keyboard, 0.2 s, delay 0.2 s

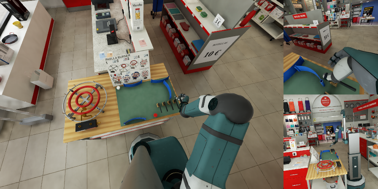R 320 782 335, -35 70 62, 92 14 36, 33, tips 15 23 124, 21 71 125, 4 70 125. Base. Head 77 66. Camera 921, 0 91 41, 100 0 0

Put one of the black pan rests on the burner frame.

B 8 0 0.0
